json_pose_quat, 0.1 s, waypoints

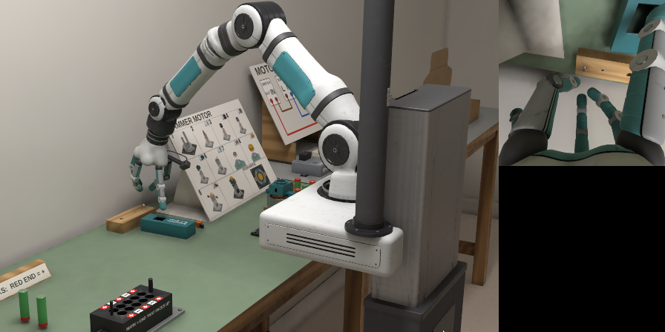R 741 -138 949, 36 -7 -93, 67 72 20, 20, tips 0 -18 147, 111 -36 131, 10 14 147, -11 14 147, -113 -36 130. Base. Camera -582 1463 1594, 50 -82 -27, -85 -52 0
{"arm": {"position": [0.741, -0.138, 0.949], "rotation": [0.183, 0.373, 0.909, 0.036], "gripper": 0.020, "thumb": [0.000, -0.018, 0.147], "index": [0.111, -0.036, 0.131], "middle": [0.010, 0.014, 0.147], "ring": [-0.011, 0.014, 0.147], "little": [-0.113, -0.036, 0.130]}, "base": [0.000, 0.000, 0.000]}

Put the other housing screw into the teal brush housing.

{"arm": {"position": [0.747, -0.140, 0.929], "rotation": [0.092, 0.378, 0.921, 0.016], "index": [0.114, -0.037, 0.128]}, "base": [0.000, -0.001, 0.000]}
